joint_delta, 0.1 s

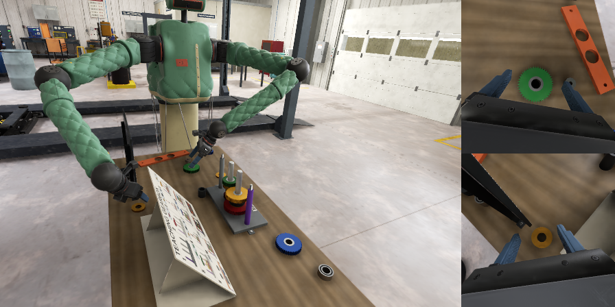R joints 76 49 -103 72 -59 85 -126, 776 -396 812, -48 38 -79, 62 78 0, 74. L joints 88 24 -126 114 -93 21 -23, 545 -107 813, -16 -59 -79, -96 27 0, 102. Torso joints 752. Base. Camera 1626 -422 1395, -81 40 -43, 42 91 6

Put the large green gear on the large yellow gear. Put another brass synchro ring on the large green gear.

R496496500494500498497500 L495500499496499499497500 B500500500
